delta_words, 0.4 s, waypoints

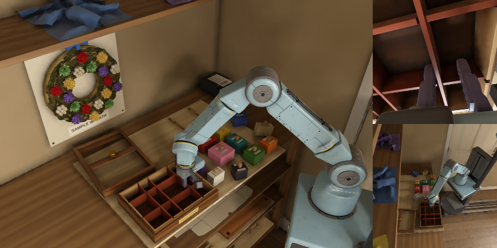R -2 953 892, -1 100 3, 75 -1 66, 28. Camera 1015, 0 60 80, 100 0 0

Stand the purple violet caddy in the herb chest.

R left 3 up 13 near 2
